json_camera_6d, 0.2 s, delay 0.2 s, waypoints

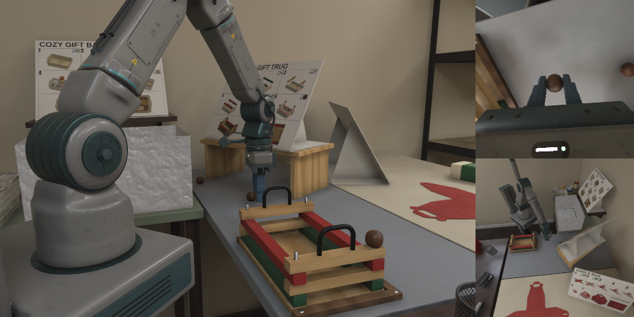R 55 96 964, 2 98 20, -16 -19 97, 27. Base. Camera 350, -2 -98 -20
{"arm": {"position": [0.055, 0.096, 0.964], "rotation": [-0.986, 0.055, -0.156, -0.164, -0.191, 0.968], "gripper": 0.027}, "base": [0.000, 0.000, 0.000]}

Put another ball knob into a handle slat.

{"arm": {"position": [0.056, 0.016, 0.918], "rotation": [-0.786, 0.133, -0.603, -0.618, -0.140, 0.774], "gripper": 0.000}, "base": [0.000, 0.000, 0.000]}
